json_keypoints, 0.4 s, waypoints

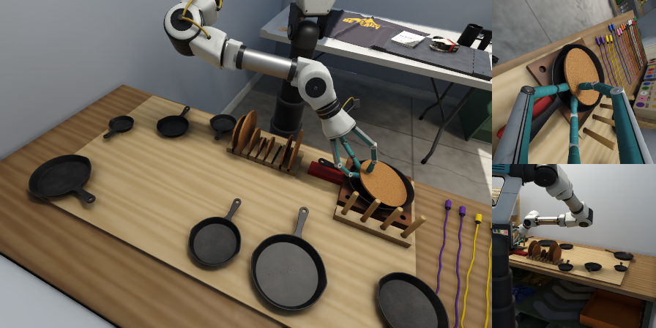R 565 -6 79, 39 54 -74, 92 -21 33, 20, tips 0 -16 199, 15 9 200, -14 8 199. Base. Camera 956 -452 596, -66 18 -73, 20 98 6
{"arm": {"points": [518.2, -70.8, 168.6, 546.8, -1.4, 72.8, 583.7, -9.8, 86.1], "thumb": [0.0, -16.5, 199.2], "index": [14.7, 8.8, 199.6], "middle": [-13.7, 8.0, 199.1]}, "base": [0.0, 0.0, 0.000]}

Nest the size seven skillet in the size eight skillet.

{"arm": {"points": [503.5, -90.4, 192.4, 532.1, -21.1, 96.6, 569.2, -29.6, 110.1], "thumb": [0.0, -17.1, 199.2], "index": [14.6, 8.6, 199.7], "middle": [-14.2, 7.3, 199.1]}, "base": [0.1, -0.1, 0.001]}
